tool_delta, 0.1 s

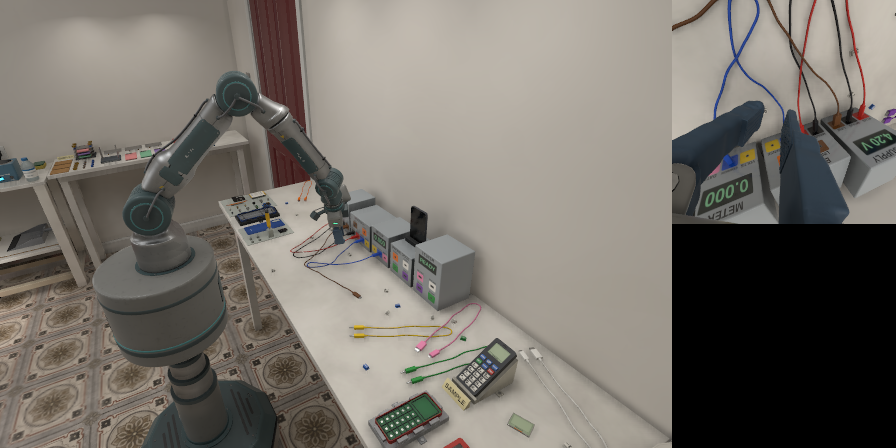R -22 684 1210, 8 94 34, -1 -34 94, 26. Base. Camera 776, -2 47 88, 100 5 0

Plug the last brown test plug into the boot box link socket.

R495455487501495519500 B500500500
